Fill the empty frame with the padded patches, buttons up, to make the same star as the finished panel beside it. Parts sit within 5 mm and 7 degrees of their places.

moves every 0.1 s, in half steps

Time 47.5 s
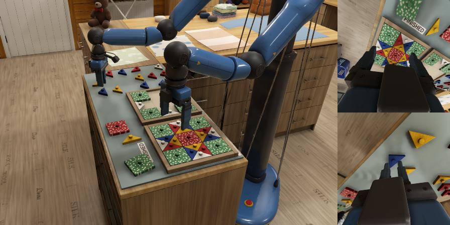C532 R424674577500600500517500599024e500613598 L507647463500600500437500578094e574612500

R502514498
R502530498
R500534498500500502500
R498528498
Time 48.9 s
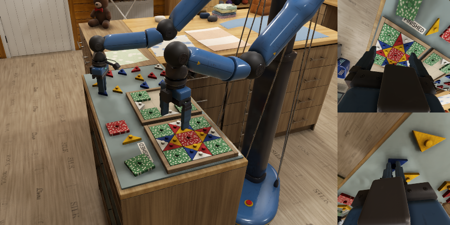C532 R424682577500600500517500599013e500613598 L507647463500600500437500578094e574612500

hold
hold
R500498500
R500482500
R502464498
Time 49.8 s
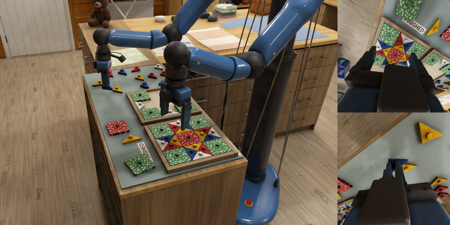C532 R432673573499600500493500600012e506618598 L507647463500600500437500578094e574612500

R601496452500416500500
R613498446500406498500
R615500444502402498500
R615502444500402500500
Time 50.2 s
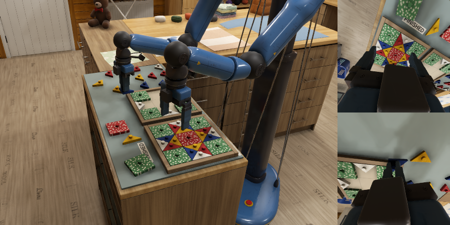C532 R456672561499600500430499571012e524628597 L507647463500600500437500578094e574612500

R611502446500406498500
R599502452500416498500
R571500465500438498500
R542500479500464500500
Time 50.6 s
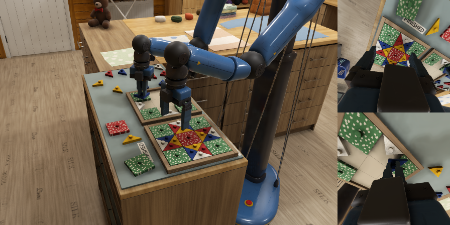C532 R474672552499600500404499527012e537633597 L507647463500600500437500578094e574612500

R520502489500484500500
hold
hold
hold
hold
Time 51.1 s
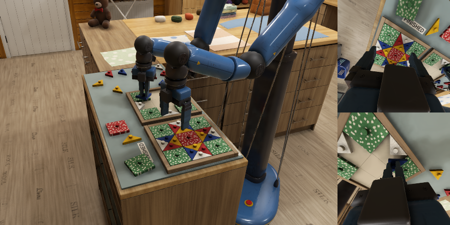C532 R476673551499600500402500520012e538634598 L507647463500600500437500578094e574612500

R500512500498498498500
R500524500
R500526502
R500522502
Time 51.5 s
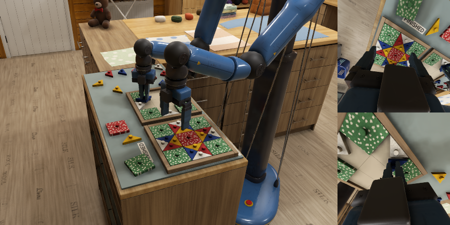C532 R476677551501600499402501519012e539634598 L507647463500600500437500578094e574612500

R496516501
R494510501
R494506501
R498504500
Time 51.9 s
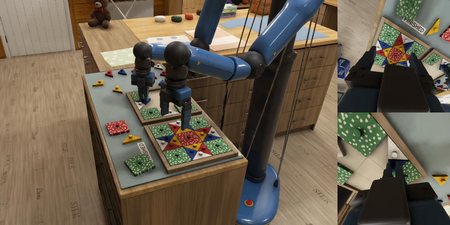C532 R475680551501600499402501519012e539634598 L507647463500600500437500578094e574612500

R500502500
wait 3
R500500500500500500511
hold
hold
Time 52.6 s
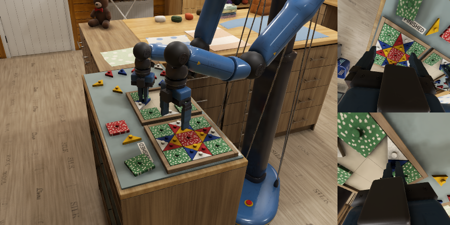C532 R475680551500600499402500519012e539634598 L507647463500600500437500578094e574612500

hold
hold
hold
R500498500
R502486500
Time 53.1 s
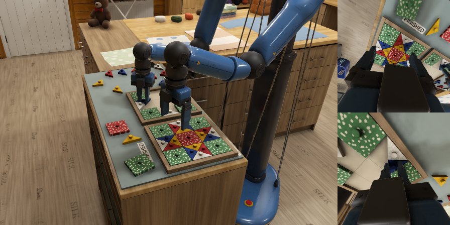C532 R475680551500600499402500519023e539634598 L507647463500600500437500578094e574612500

R502472502
R496468510
R490472523
R477484551
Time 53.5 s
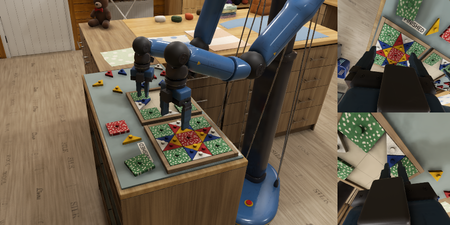C532 R474674553500600499402500519023e538634598 L507647463500600500437500578094e574612500

R464492583
R453498608500502500500
R450500619
R447500621502502500500
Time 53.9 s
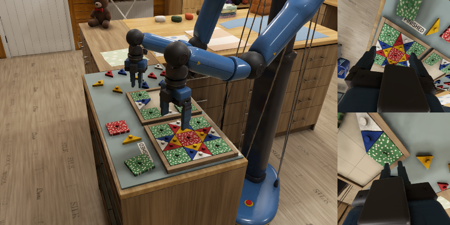C532 R464673576500600498402501520023e536634605 L507647463500600500437500578094e574612500

R447500621502502500500
R447500621502502500500
R447502621502502500500
R445502623502502500500
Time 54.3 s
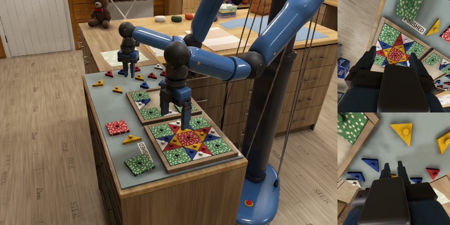C532 R453673602501600499402501521023e530633612 L507647463500600500437500578094e574612500

R447502623502502500500
R450500615502502500500
R454500604
R465500575502502502500
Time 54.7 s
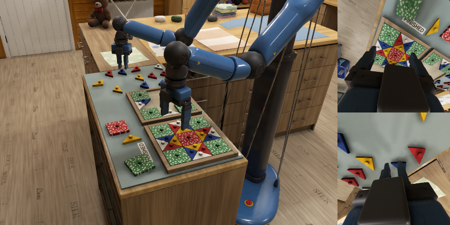C532 R442674628501600499403501522023e520628620 L507647463500600500437500578094e574612500

R478498545
R491498519
hold
hold
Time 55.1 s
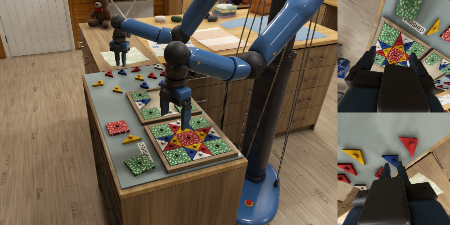C532 R439674634500600499403500523023e517627622 L507647463500600500437500578094e574612500

hold
hold
R500516502
R502530502
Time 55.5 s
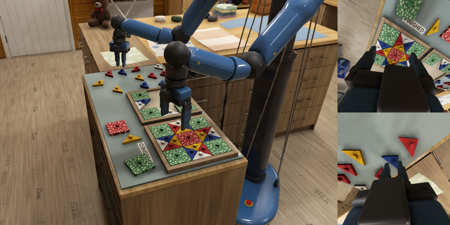C532 R439674634500600500403500523023e517627622 L507647463500600500437500578094e574612500

R502532502
R502528500
R502520500
R500510500
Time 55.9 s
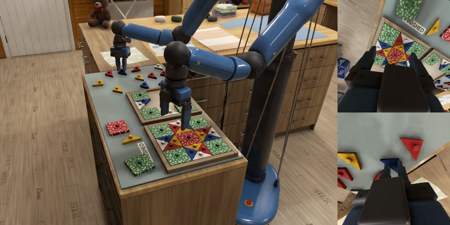C532 R439681634500600499403500523023e518627622 L507647463500600500437500578094e574612500

hold
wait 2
R500500500500500500477
hold
hold
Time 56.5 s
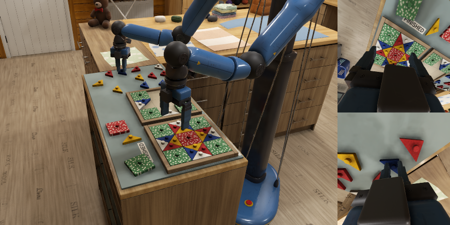C532 R439682634500600500403500523023e518627622 L507647463500600500437500578094e574612500

hold
hold
hold
R502488500
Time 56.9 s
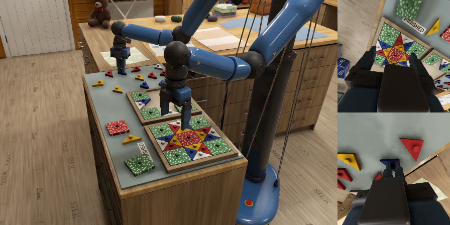C532 R439682634500600500403500523012e518627622 L507647463500600500437500578094e574612500

R500472500
R503462496500504500500
R506460489500512500500
R520470467500530498500
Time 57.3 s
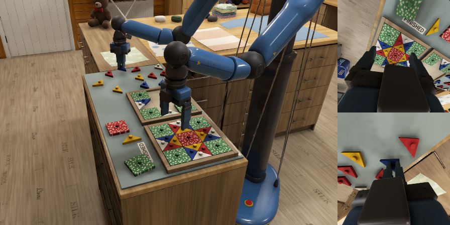C532 R439676633500600500403500526012e518627621 L507647463500600500437500578094e574612500

R537482437500556498500
R551492413500578500500
R557498400500588500500
R560498398500592500500
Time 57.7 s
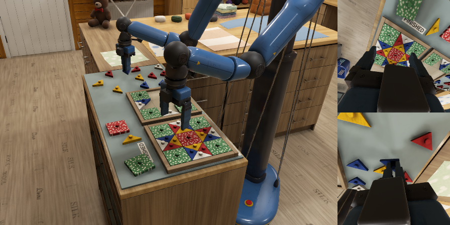C532 R450672615500600500432500573012e528632615 L507647463500600500437500578094e574612500

R557500400498590500500
R557500402498590500500
R557500402498590500500
R555500402498590500500
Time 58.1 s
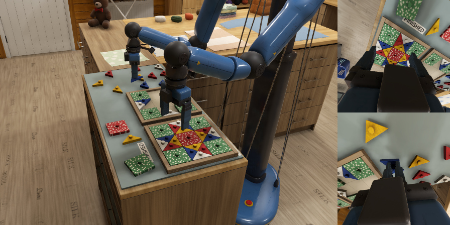C532 R463672593500600500494500600012e538635610 L507647463500600500437500578094e574612500

R555500404498588500500
R557500404498588500500
R555500404498586500500
R554500406498586500500
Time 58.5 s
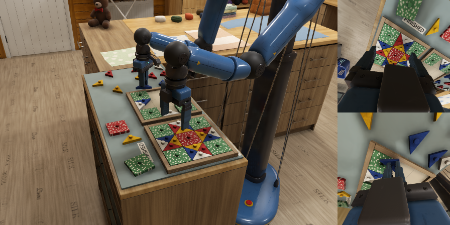C532 R473672575499600500550500586012e544636606 L507647463500600500437500578094e574612500

R552500405500586500500
R552500405500586498500
R552500405498586500500
R555500404498588500500
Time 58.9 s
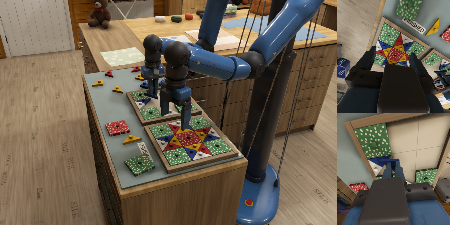C532 R487672552500600501595500530012e545636601 L507647463500600500437500578094e574612500

R555500400498590500500
R547498415498576500500
R532498444498550500500
R517500470498528500500
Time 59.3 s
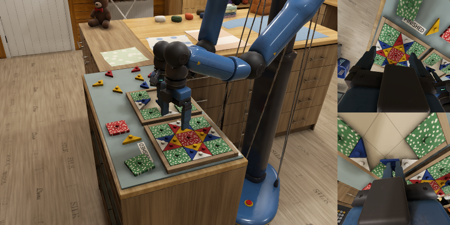C532 R496672535500600501598500479012e545634594 L507647463500600500437500578094e574612500

hold
hold
hold
hold
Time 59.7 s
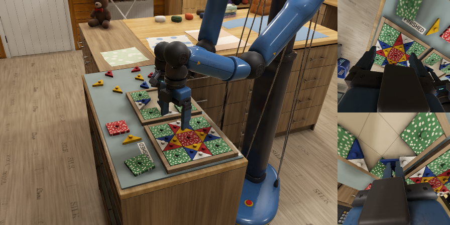C532 R498672533500600500596500472012e545634594 L507647463500600500437500578094e574612500

hold
hold
R500514498502500500500
R499526496
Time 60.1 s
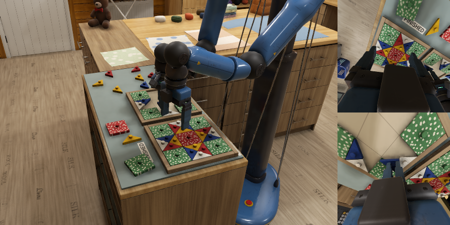C532 R498674532500600501596500472012e545634593 L507647463500600500437500578094e574612500

R498526498
R500522500
R500516498
R499512494
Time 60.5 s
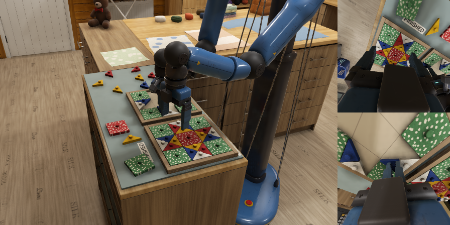C532 R497679532500600501596500472012e545634594 L507647463500600500437500578094e574612500

R499508494
R501504496
hold
hold
R500500500500500500511
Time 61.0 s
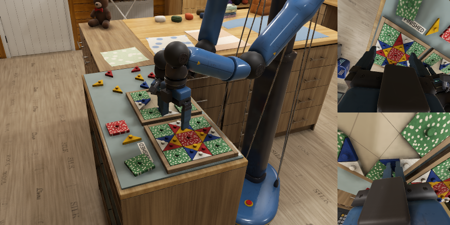C532 R497680531500600501596500472012e545634593 L507647463500600500437500578094e574612500

hold
hold
hold
R500496500
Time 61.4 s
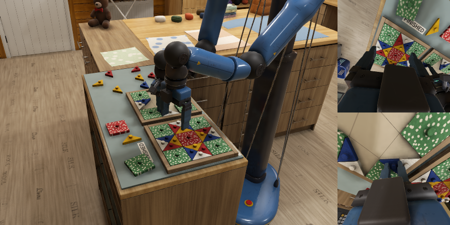C532 R497680531500600501596500472023e545634593 L507647463500600500437500578094e574612500

R500486500
R500474502
R498470510
R492472521500496500500
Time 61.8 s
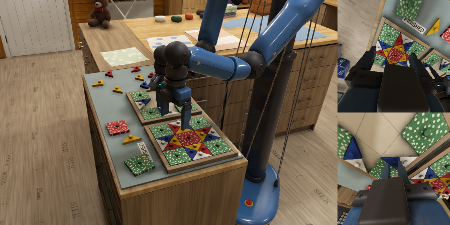C532 R497675532500600501596500472023e545634593 L507647463500600500437500578094e574612500

R483482554502492500500
R471492586502488500500
R463498611500486500500
R459500623500484500500
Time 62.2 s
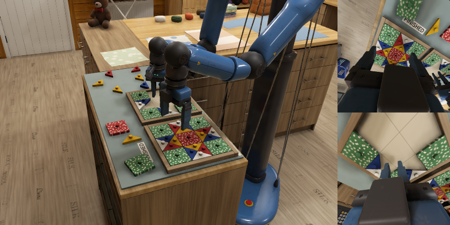C532 R490673552500600501598500481023e547636601 L507647463500600500437500578094e574612500

R459500625500482500500
R459500625500482500500
R459500625502484500500
R458500627502484500500
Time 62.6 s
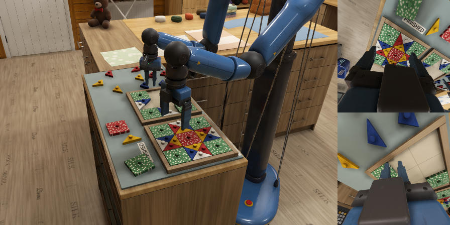C532 R482673577500600500600500493023e551638610 L507647463500600500437500578094e574612500

R457500625502482500500
R456500627502482500500
R456500627502482500500
R456500627502482500500
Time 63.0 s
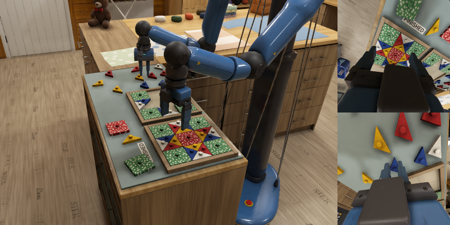C532 R472673608500600500600500508023e548637613 L507647463500600500437500578094e574612500

R456500627500482500500
R457500625500484500500
R458500619502484500500
R461500609502484500500
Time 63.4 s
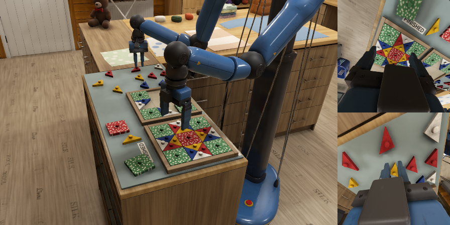C532 R463673635501600500598499521023e539636619 L507647463500600500437500578094e574612500

R473500579502488500500
R482498546
R490498521
hold
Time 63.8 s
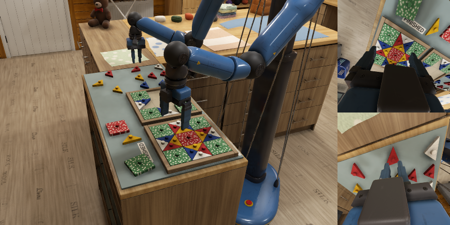C532 R459673644501600500597499524023e534634623 L507647463500600500437500578094e574612500

R500500500
hold
R500500500500498500500
hold
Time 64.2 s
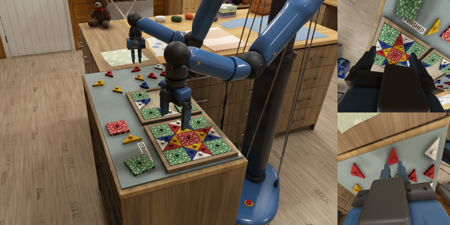C532 R459673644500600500597499525023e534634623 L507647463500600500437500578094e574612500

hold
R500516500
R500532500
R498536502500502502500
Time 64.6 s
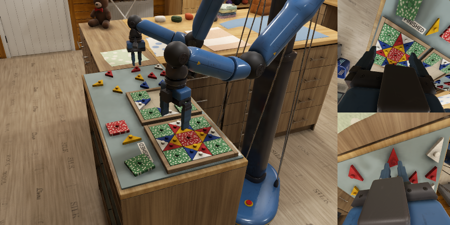C532 R459678644500600500597499525023e534634623 L507647463500600500437500578094e574612500

R498530502
R500520500
R500512500
hold
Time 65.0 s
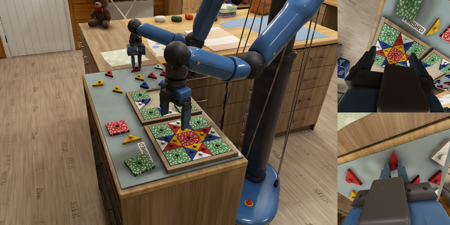C532 R459682644500600500597500524023e535634622 L507647463500600500437500578094e574612500

hold
hold
R502498500500500500477
hold
R500500500
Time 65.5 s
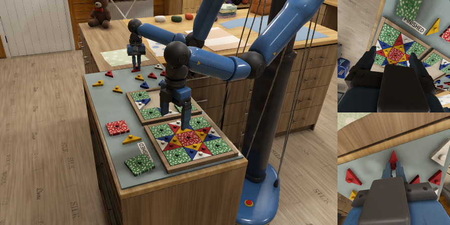C532 R459682644500600500597500524013e535634622 L507647463500600500437500578094e574612500

hold
hold
hold
R500490500
R500474500
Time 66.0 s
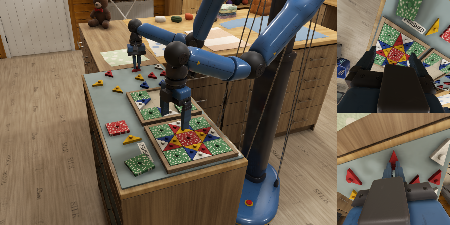C532 R459682644500600500597500524012e535634622 L507647463500600500437500578094e574612500

R501462496500498500500
R504460487500492500500
R509468461500476500500
R517482426500454500500
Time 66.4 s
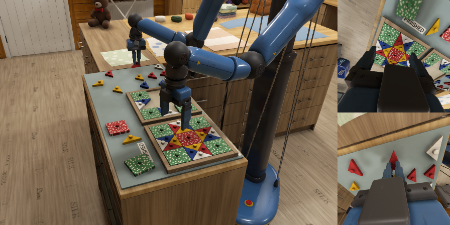C532 R460673640499600500594500533012e535634621 L507647463500600500437500578094e574612500

R522492396500436500500
R524498378500424500500
R526500370498418500500
R526500369498416498500
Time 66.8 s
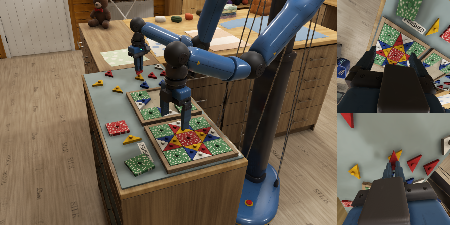C532 R465672614499600500563500578012e542636615 L507647463500600500437500578094e574612500

R528500369500418498500
R526500369498418500500
R526500369498418500500
R526500367498416500500
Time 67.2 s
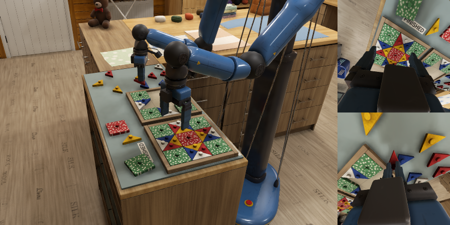C532 R471672585499600500505500600012e544637609 L507647463500600500437500578094e574612500

R526500367498416500500
R526500367498418500500
R526500370498420500500
R523500378500424500500
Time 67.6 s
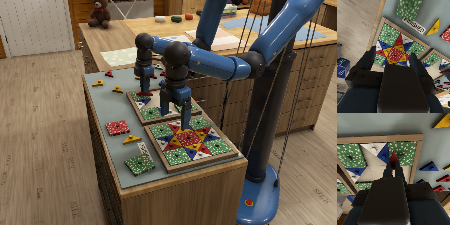C532 R477672556499600500445500583012e540635600 L507647463500600500437500578094e574612500

R519500400500438500500
R513498435498458500500
R506498466498478500500
hold
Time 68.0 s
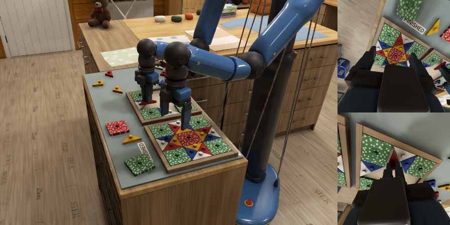C532 R480672540500600500420500560012e538632593 L507647463500600500437500578094e574612500

hold
R500500500
hold
hold
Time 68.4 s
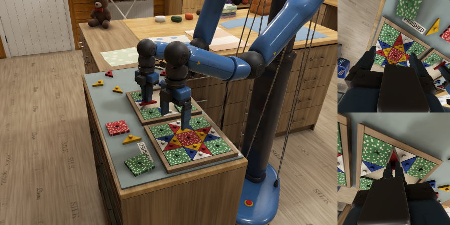C532 R480672540500600500420500559012e537632593 L507647463500600500437500578094e574612500

hold
R500512500500500498500
R500524500
R500526502
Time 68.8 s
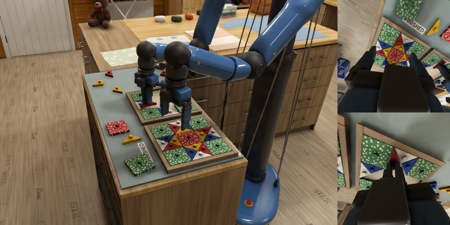C532 R480675540501600500420501559012e537632593 L507647463500600500437500578094e574612500

R500522500
R498516500
R498510498
R498506498
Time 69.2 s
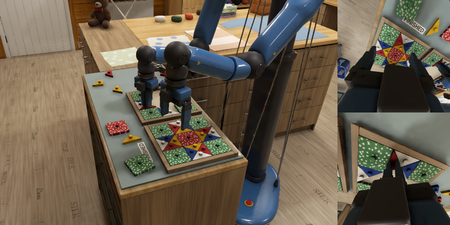C532 R479679540501600500420501560012e538632593 L507647463500600500437500578094e574612500

R498504500
R500502500
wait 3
R500500500500500500511
hold
hold
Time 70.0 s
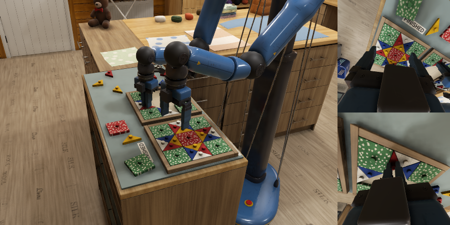C532 R479680540500600500420500560012e537632593 L507647463500600500437500578094e574612500

hold
hold
hold
R500498500
